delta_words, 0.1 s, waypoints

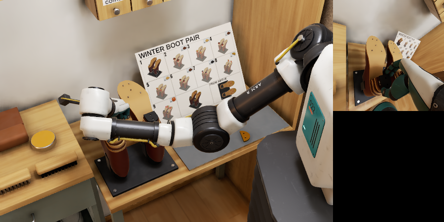R -206 920 928, 0 100 0, 26 0 97, 41, tips 14 18 124, 24 74 125, 6 74 125, -10 41 61, -21 40 55. Base. Camera 1912, -3 68 73, 100 4 0

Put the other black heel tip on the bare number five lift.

R left 1 down 2 tipaway 0 close 15t501505500i500498500m500499500r500500500l500500500 B500500500
